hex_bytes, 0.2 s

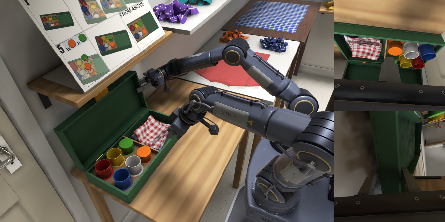R -190 632 946, -82 8 -57, 55 -16 -82, 48. L -33 612 615, -47 84 27, -49 0 -87, 0. Base. Camera 802, -5 64 77, 100 8 0

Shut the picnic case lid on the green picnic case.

8038088038008008008F2800800800800800800FFF800800800
